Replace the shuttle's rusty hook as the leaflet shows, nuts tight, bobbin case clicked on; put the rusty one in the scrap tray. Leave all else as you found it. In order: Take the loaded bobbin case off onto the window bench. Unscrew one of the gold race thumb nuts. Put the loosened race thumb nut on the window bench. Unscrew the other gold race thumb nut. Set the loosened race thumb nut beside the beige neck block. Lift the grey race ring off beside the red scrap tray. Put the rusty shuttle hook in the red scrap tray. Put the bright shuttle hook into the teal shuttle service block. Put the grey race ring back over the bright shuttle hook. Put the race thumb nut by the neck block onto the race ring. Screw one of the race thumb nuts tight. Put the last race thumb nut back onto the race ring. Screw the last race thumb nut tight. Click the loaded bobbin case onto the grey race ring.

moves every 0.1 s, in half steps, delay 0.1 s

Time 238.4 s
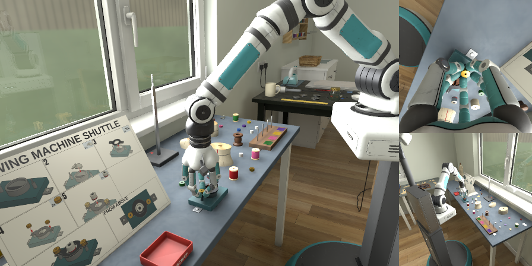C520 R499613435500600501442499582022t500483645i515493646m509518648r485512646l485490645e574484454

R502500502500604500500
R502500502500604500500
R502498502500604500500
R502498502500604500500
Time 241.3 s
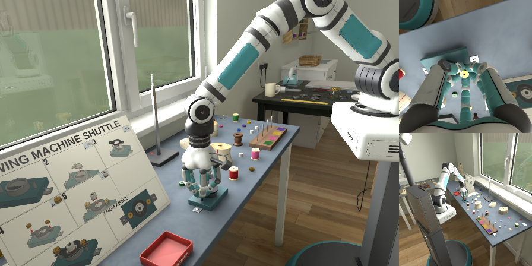C520 R498613434499600500400499506011t500484646i513496647m508508648r492511645l485495645e574484454

R504498506502394500500
R504498506500394500500
R501498510500392500500i487505493m495486492r503490495l511501495
R497498512502392502500m491490492r509490493
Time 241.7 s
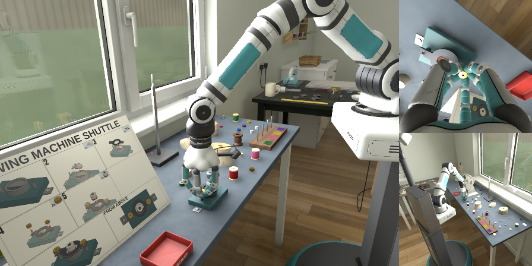C520 R500613433500600499426499433012t500484646i509495645m506507646r489512646l480496646e574483454

R499500508502392502500
R498498506500392502500
R496498506500392500500r505489494l510502495
R496498506500392502500
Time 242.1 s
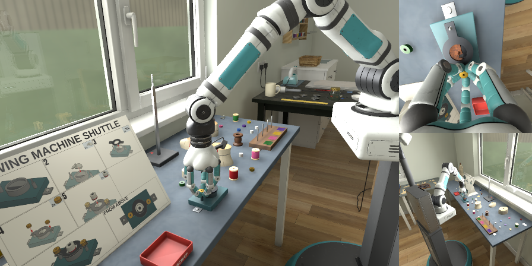C520 R500613434500600499496499400011t500485645i511496647m507508647r492512646l482496646e574483454

R496498504500394502500i486500492r505489494
R496498504500394502500
R494498502500392504500i486493493m492489492l511504494
R494496502500406504500i487496493l510505494
